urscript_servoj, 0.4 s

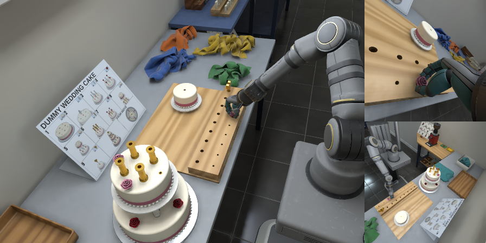R joints 73 51 39 114 47 -22 -72, 439 -271 66, 1 0 -100, 82 -57 1, 24, tips 13 21 105, 20 56 106, 5 58 106. Torso joints 589. Base. Camera 183 552 902, 37 -60 -71, -90 -42 -11
servoj([1.2827, 0.8978, 0.6816, 1.9810, 0.8157, -0.3927, -1.2567])
rq_move(180)
set_thumb([0.013, 0.021, 0.105])
set_index([0.020, 0.056, 0.106])
set_middle([0.005, 0.058, 0.106])
set_torso([0.589])
set_base([0.000, 0.000, 0.0000])

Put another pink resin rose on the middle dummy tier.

servoj([1.2059, 0.5932, 0.6357, 2.0938, 1.0113, -0.1751, -1.3672])
rq_move(227)
set_thumb([0.014, 0.034, 0.101])
set_index([0.019, 0.048, 0.104])
set_middle([0.006, 0.050, 0.103])
set_base([0.000, 0.000, -0.0001])
